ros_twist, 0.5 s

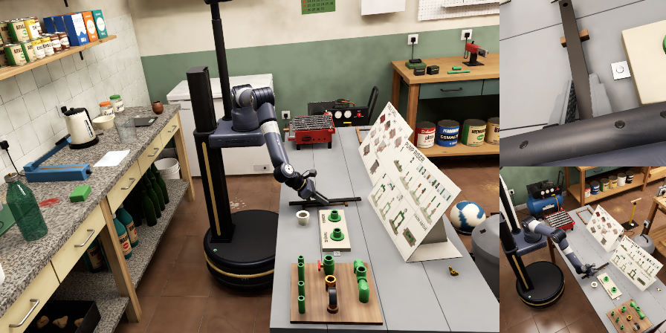R 454 -511 26, 74 7 -67, 10 -100 -1, 20. Base. Camera 405 -1937 914, -16 88 -44, 99 13 -10

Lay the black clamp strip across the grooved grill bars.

twist: {linear: {x: 0.026, y: 0.115, z: 0.097}, angular: {x: 0.00, y: 0.00, z: 0.21}}
gripper: {position: 0.000}
cmd_vel: {linear: {x: 0.000, y: 0.000}, angular: {z: 0.000}}
